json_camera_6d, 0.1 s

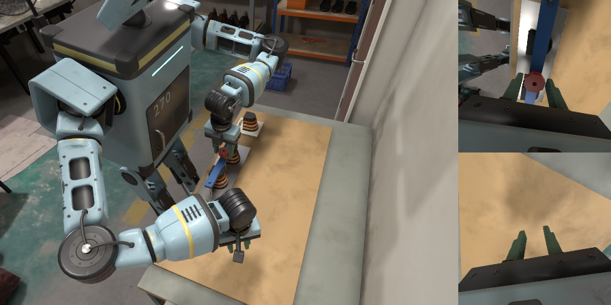R 27 270 792, 4 68 73, -97 20 -13, 35. L -19 -3 973, 4 68 73, 91 29 -32, 46. Base. Camera 840, -4 -68 -73
{"right": {"position": [0.027, 0.270, 0.792], "rotation": [0.229, 0.707, -0.669, -0.973, 0.195, -0.127], "gripper": 0.035}, "left": {"position": [-0.019, -0.003, 0.973], "rotation": [0.423, -0.671, 0.608, 0.905, 0.285, -0.315], "gripper": 0.046}, "base": [0.000, 0.000, 0.000]}

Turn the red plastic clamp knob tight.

{"right": {"position": [0.027, 0.270, 0.793], "rotation": [0.229, 0.707, -0.669, -0.973, 0.195, -0.127], "gripper": 0.035}, "left": {"position": [-0.019, -0.003, 0.973], "rotation": [-0.042, -0.728, 0.685, 0.998, -0.058, 0.000], "gripper": 0.046}, "base": [0.000, 0.000, 0.000]}
